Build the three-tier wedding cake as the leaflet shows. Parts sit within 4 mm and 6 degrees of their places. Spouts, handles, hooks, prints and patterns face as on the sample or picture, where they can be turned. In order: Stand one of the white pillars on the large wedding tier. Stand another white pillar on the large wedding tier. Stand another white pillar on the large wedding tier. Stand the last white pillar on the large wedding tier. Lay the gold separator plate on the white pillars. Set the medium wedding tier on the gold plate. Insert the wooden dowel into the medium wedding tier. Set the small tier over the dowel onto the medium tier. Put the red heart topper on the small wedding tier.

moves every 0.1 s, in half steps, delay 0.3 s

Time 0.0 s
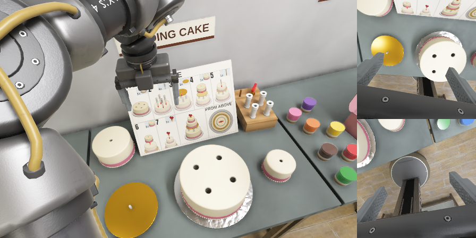C549 R590598301500600500599500511110e654523292 L470594343500600500599500511110e457524281

hold
B501500505
B505500516
B511500532
L495502502 B515501547
R493502505 L492504503 B518501559
R492500503 B521501566
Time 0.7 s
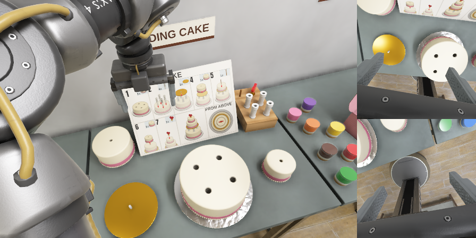C549 R584598305500600500598500518110e650523299 L462593340500600500598500518110e454524278

L495500497 B523501569
B522501570
B520501565
B518501556
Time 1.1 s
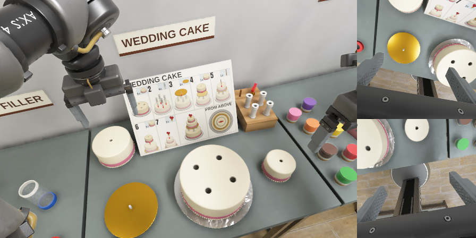C549 R561598318500600500593500537110e628523324 L435594327500600500593500537110e440524266

L503498499 B515501544
L504498500 B510501530
R505500498 B504500514
L508498502
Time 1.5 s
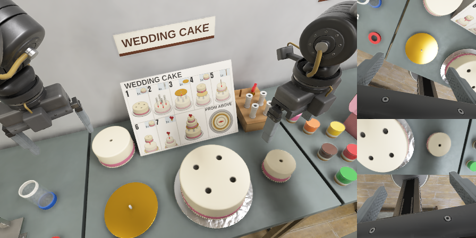C549 R544598325500600500586500550110e606523343 L417594315500600500586500550110e431524253

R508498497
L504498500
R499500502
L496502500
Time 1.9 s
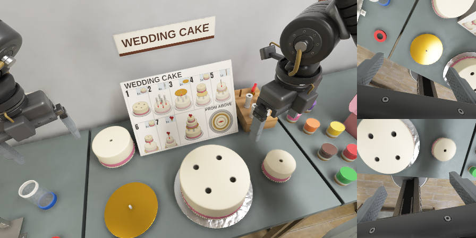C549 R542598325500600500585500552110e603523345 L416594313500600500585500552110e430524251

hold
hold
hold
R500500500500516500500e506488488 L500500500500516500500
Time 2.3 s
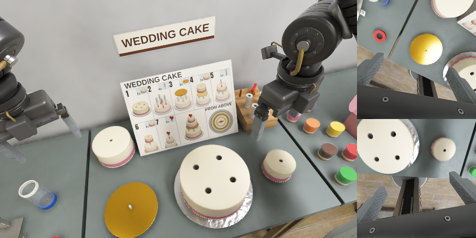C549 R542598325500600500585500552110e603523345 L415594313500600500585500552110e430524251

R500500500500536500500e507484481 L500500500500534500500
R500500500500562500500 L500500500500560500500
R501500498500582500500 L501498498500580500500
R500500500500598500500e501498498 L500498500500594500500
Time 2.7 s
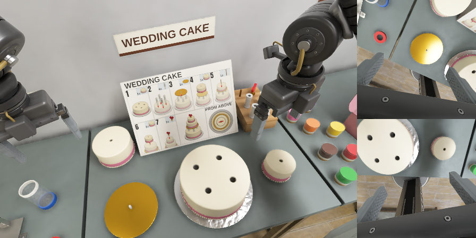C549 R542598325500600500591500542110e604521343 L416594313500600500590500543110e430524251

R502500501500604500500 L502500501500598500500
R500500500500604500500 L500500500500600500500e505494498
R500498500500604500500 L500500500500600500500e498500499
R500500500500604500500 L498500499500596500500
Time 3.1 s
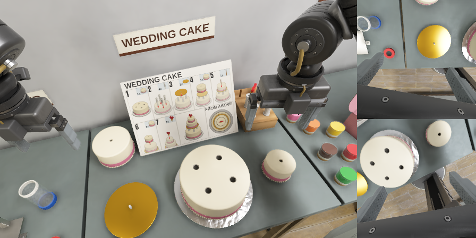C549 R542598325500600500598500480110e604521342 L416594313500600500599500483110e433521250

R500500500500606500500 L500500500500592500500e498500499
R500500500499602502500 L500498500500572500500
R500500500499596502500e504498497 L502500501500550500500
R500500500500574500500 L500500500500526500500
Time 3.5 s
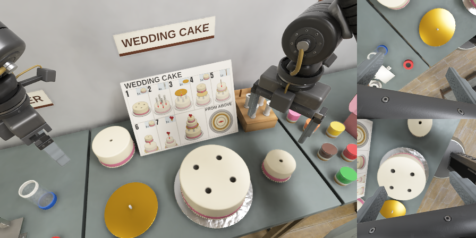C549 R542598325500600500552500415110e604521343 L416594313500600500561500420110e433521250

R502500501500552500500
R503506508500534500500
R505514521500524500492
R508526538500524500500 L502500501500500500500
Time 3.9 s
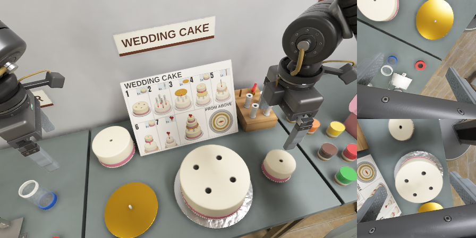C549 R542598325500600500510500400110e604521343 L416594313500600500546500411110e434520250

R510534550500530500491
R513540558500534500500e516518513
R514542561500538500494e516514508
R514542564502540501500e515520514
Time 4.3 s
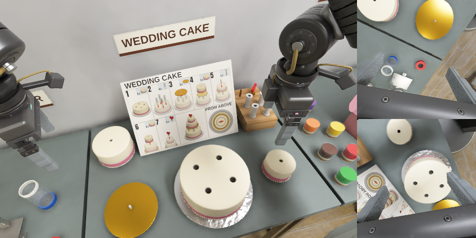C549 R544604333500600499487499401095e606525347 L416594313500600500546500411110e434520250

R515542562502538501493
R514542564500538500500 L500500500
R513542563500538500494
R513544563500538500500
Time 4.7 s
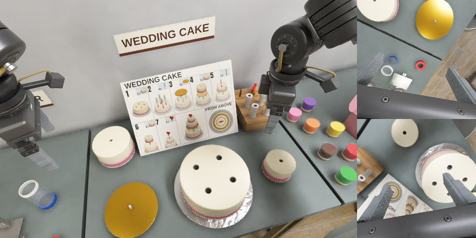C549 R547612346500600500461500408082e609529350 L416594313500600500547500411110e434521250

R514542561502538501493
R513542563502540501500
R513542563501538498494
R514542564501538498500
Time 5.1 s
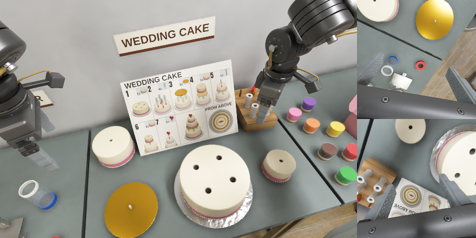C549 R549620357500600499440499420069e611537355 L416594313500600500546500411110e434521250

R513542563502538501493
R514542564502538501500e503528515
R515542562500538500494
R514542564500540500500
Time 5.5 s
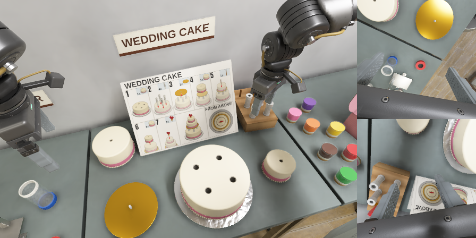C549 R552630372500600499419500441056e611544360 L416594313500600500547500411110e434521250

R513544563502540501494
R512542560502536501500
R512538556502534501500
R509528543500528500500
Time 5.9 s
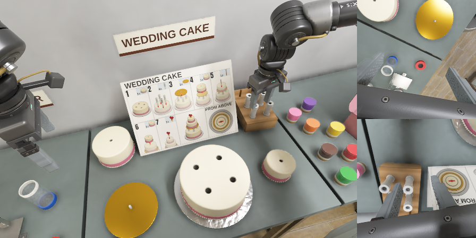C549 R555638383500600499407500463044e611550363 L416594313500600500547500411110e434521250

R507518530501518498500
R503510515503508499500
R500504504502502501497
hold
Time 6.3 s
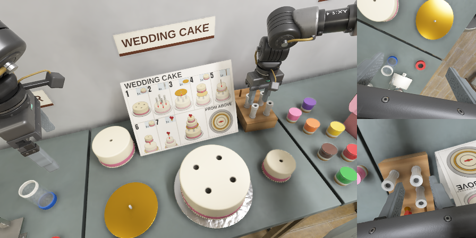C549 R557644393500600499402500482044e610555365 L416594313500600500547500411110e434521250

R501498498500500500500
hold
hold
hold
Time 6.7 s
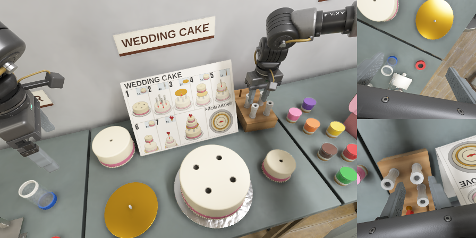C549 R558644393500600500402500483041e610556365 L416594313500600500547500411110e434521250

hold
R498510499
R497520501
R497534501
R497542501
R498540499
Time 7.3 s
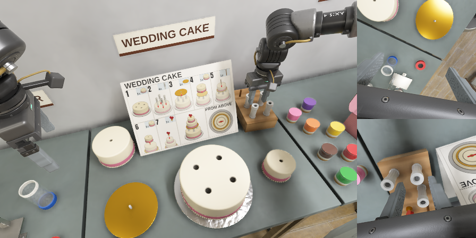C549 R557647393500600500402500483041e609557366 L416594313500600500547500411110e434521250

R501530498
R501516498
hold
hold
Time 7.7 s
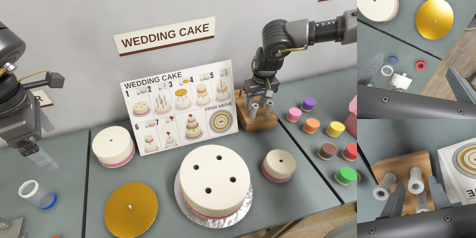C549 R557654393500600500402500483041e609561368 L416594313500600500547500411110e434521250

R500500500500500500460
hold
hold
hold
hold
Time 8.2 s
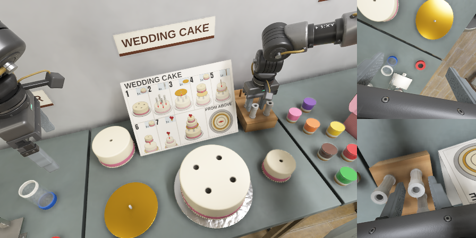C549 R557655393500600500402500483038e609562368 L416594313500600500547500411110e434521250

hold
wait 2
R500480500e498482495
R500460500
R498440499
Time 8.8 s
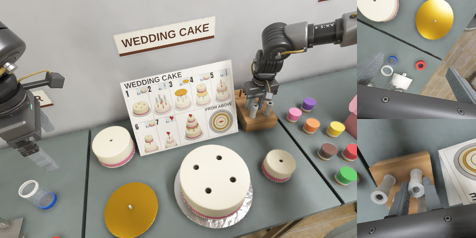C549 R557655393500600500402500483024e609562368 L416594313500600500547500411110e434521250

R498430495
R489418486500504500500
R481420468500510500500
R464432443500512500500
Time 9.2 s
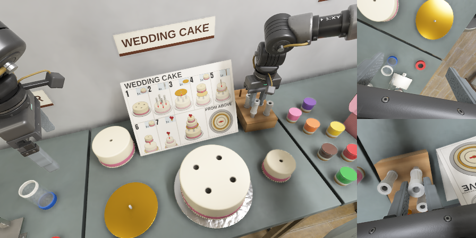C549 R557644393500600500402500483026e609555365 L416594313500600500547500411110e434520250

R453450422498512499500e477460484
R444464408498512499500e464450477
R441472405500514500500e459454479
R442480403498512499500e456466484
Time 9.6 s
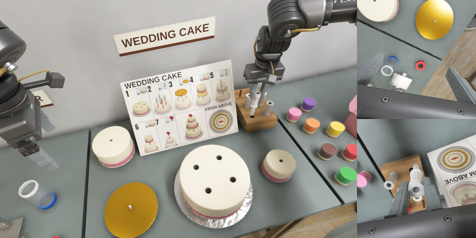C549 R550630382500600500401500490024e607547362 L416594313500600500547500411110e434521250

R439484404497512501500e450476488
R439488404497512501500
R439490404499512502500
R439492404500510500500
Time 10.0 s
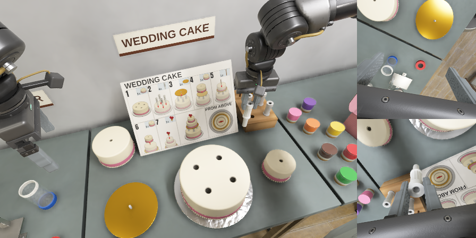C549 R538626363500600500400500499024e598539358 L416594313500600500547500411110e434520250

R439492404500510500500
R440492402498512499500e423482474
R439494404497512501500e423482470
R439498404499512502500
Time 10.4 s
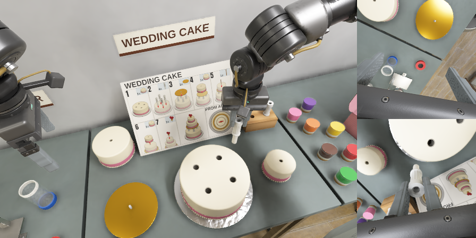C549 R526624344500600501400500507024e585536355 L416594313500600500547500411110e434521250

R441500405500512500500
R444504408500512500500
R448510417498512499500
R460518437497510501500
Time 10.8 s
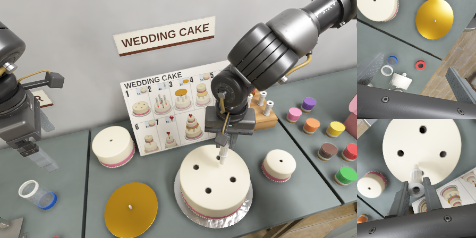C549 R513623324500600500401500515024e568533349 L416594313500600500547500411110e434520250

R475520460499506502500
R489516481
hold
hold
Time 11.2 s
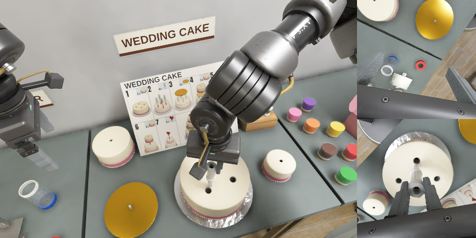C549 R505626311500600500402500522024e555535344 L415594313500600500547500411110e434521250

hold
hold
R500508500
R500518500
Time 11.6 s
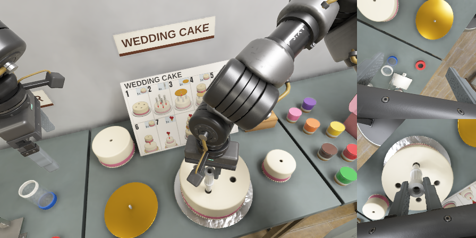C549 R504627310500600500402500522024e554535343 L416594313500600500546500411110e434521250

R500526500e488512501
R500530500e487514503
R500540500500502500500e484522505
R501548498
R500550500
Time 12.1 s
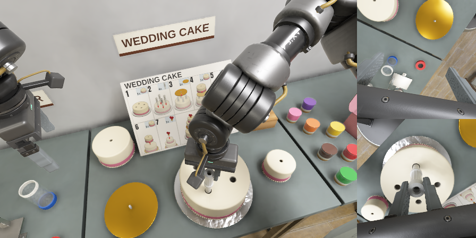C549 R504632310500600500402500522024e552538344 L416594313500600500547500411110e434521250

R500546500
R500538500
R501530498
R501522498
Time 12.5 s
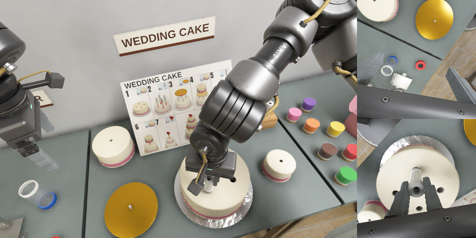C549 R504640310500600500403500523024e548544346 L416594313500600500547500411110e434521250

hold
hold
hold
hold
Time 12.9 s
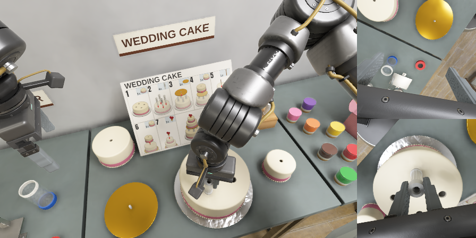C549 R505642310499600500403499523024e547545346 L416594313500600500547500411110e434521250

R500510500498498499518
R500502500
R500500500500500500500
R500496500
hold
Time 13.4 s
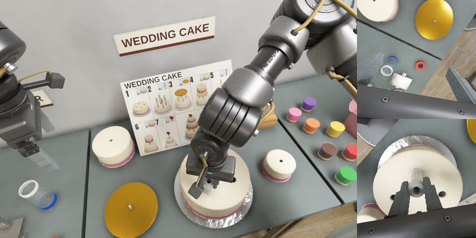C549 R505642310500600500403500522027e548545346 L416594313500600500547500411110e434521250

hold
hold
hold
hold
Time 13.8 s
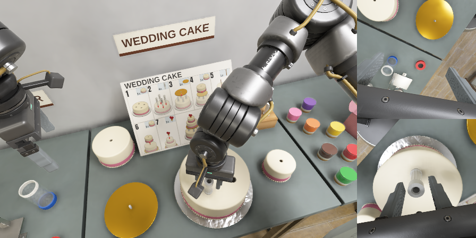C549 R505642310500600500403500523042e548545346 L416594313500600500547500411110e434521250

hold
hold
R501482498
R501464503500502500500
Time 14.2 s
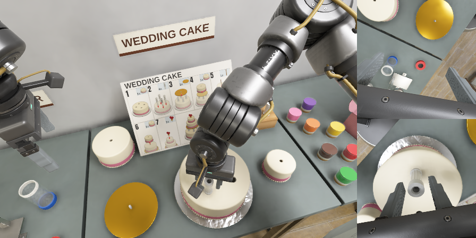C549 R504642310500600500403500523042e548545346 L416594313500600500547500411110e434521250

R508452520498510499500
R517452540496522500500
R530468569495530502500
R540488593495534502500e584502546
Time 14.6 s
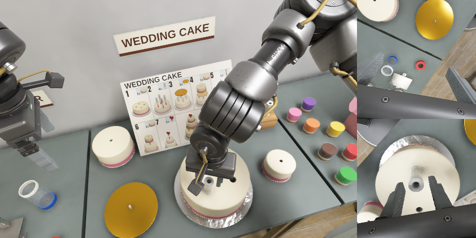C549 R505634313500600499404500527042e551541346 L416594313500600500547500411110e434521250

R544504603495536502500e588514548
R544510603494534504500e585522544
R545514600496534503500
R547514596496532503500
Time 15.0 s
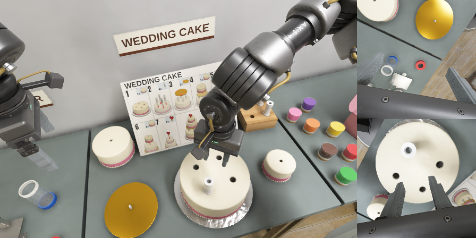C549 R512632328498600496411500546042e568541354 L416594313500600500546500411110e434521250

R553514595496534503500
R561516592495534504500
R567516588498534504500e587524518
R571516586498532504500e588524514
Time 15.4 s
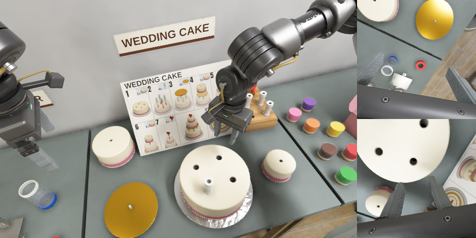C549 R522635348495600493425501566042e585547362 L416594313500600500547500411110e434521250

R572514582498532504500e588524509
R575514577497532505500e586526504
R578514576497534505500e586526499
R581514575497534505500e581528496
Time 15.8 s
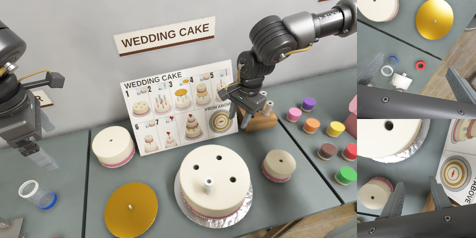C549 R536638366490599493442500582042e603552365 L416594313500600500547500411110e434520250

R583516574498534504500e578528493
R584516573500532504500e573528490
R582514567500530504500e567526487
R576512562500528504500e558524487
